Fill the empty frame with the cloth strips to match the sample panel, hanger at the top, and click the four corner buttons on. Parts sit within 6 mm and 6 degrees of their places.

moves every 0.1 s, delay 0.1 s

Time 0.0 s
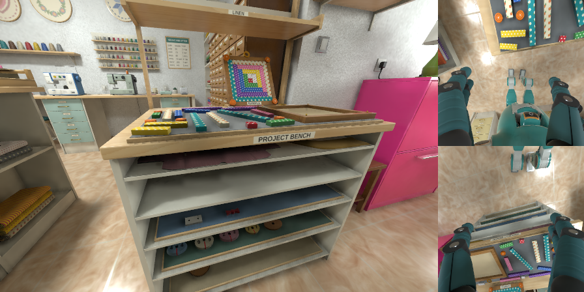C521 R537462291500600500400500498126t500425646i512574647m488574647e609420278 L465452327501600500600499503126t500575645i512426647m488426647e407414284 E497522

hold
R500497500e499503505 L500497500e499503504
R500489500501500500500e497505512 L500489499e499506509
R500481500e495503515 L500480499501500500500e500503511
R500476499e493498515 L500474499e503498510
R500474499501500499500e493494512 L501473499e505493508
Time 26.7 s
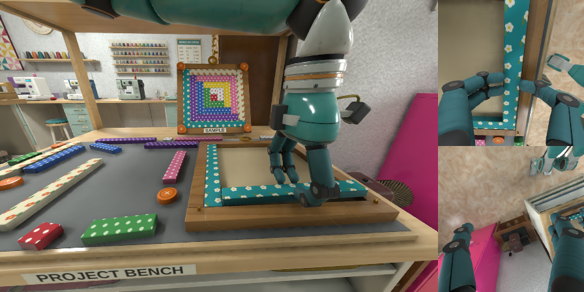C522 R614463242500600500405500532126t500425646i512574647m488574647e620433172 L529536298505600500504500400021t500521629i512482631m488482631e457462321 E518522

L500505499
L501506498
L501505498500500501500
L501503498
hold
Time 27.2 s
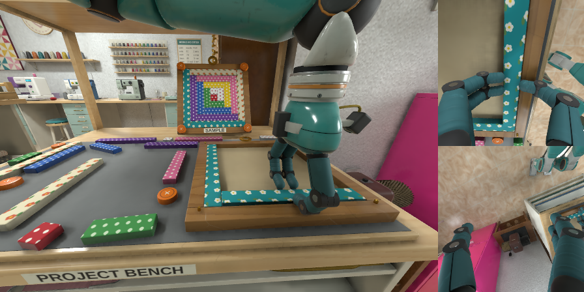C522 R614463242500600500405500532126t500425646i512574647m488574647e620433172 L529538297500600500504500400021t500521630i512482631m488482631e460463320 E518522

hold
L500500499
hold
Lt500495498i500504499m500503499
L500501499t500498499i500501499m500501499
Lt500501500i500499500m500499500
Lt500503500i500498500m500498500
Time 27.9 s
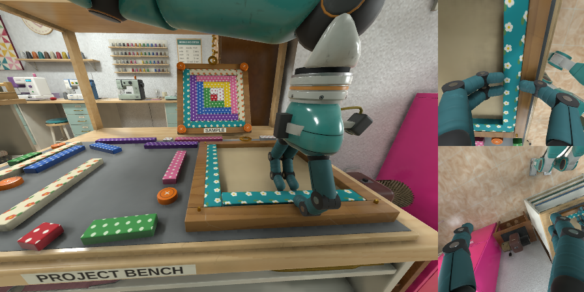C522 R614463242500600500405500532126t500425646i512574647m488574647e620433172 L529539297501600500504500400021t500520629i512482631m488482631e460463320 E518522

Lt500505500i500497500m500497500
L500496500t500506501i500495500m500495500
L499490501t500507501i500494500m500494500
L495487502500498500500t500503500
L487489504500496500500
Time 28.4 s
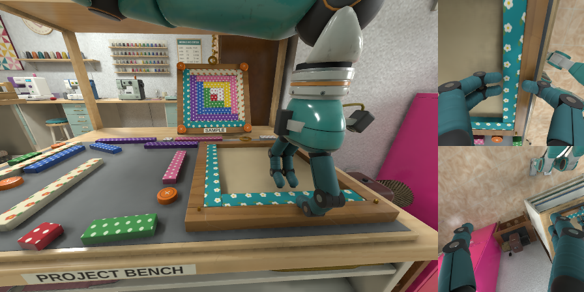C522 R614463242500600500405500532126t500425646i512574647m488574647e620433172 L528535297501600500505500400035t500527630i512476631m488476631e459461321 E518522

L471494508500492500500t500499500
L455498512500487500500
L444500514500484500500
L440500515500483500500e438491496
L439500516500482501500e437490491
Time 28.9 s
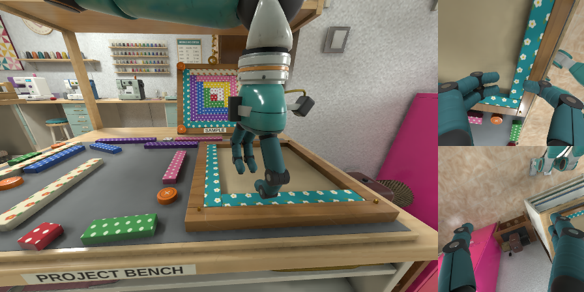C522 R614463242500600501405500532126t500425646i512574647m488574647e620432172 L507534303501600500526500403035t500527630i512475631m488475631e433458322 E518522

L439500515500482501500e437491485
L439501515499483501500e438493479
L440499516499483500500e441490473
L439501515500482500500e442490467
L440500515500483501500
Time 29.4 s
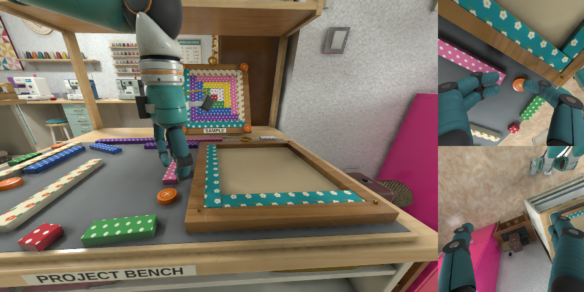C522 R614464242500600500405500532126t500425646i512574647m488574647e620433171 L470534313501600500559499420035t500527630i512475631m488475631e398453309 E518522

L439499516500483501500
L439502515499482501500
L439500516500482501500
L439499516500482500500
L439499515500483500500
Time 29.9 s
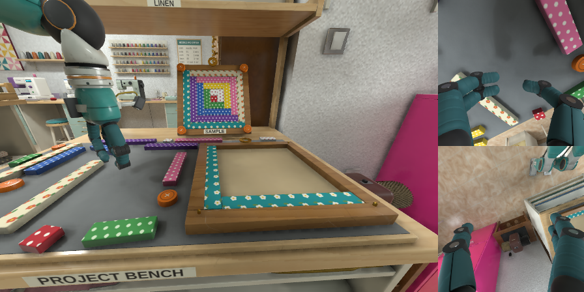C522 R614464242500600500405500532126t500425646i512574647m488574647e620433171 L440535321501600500581500441035t500527630i512475631m488475631e377448287 E518522

L440500515500483501500
L439500516500482501500
L439500516500482501500
L439500515500483501500e492498480
L439501515500483500500
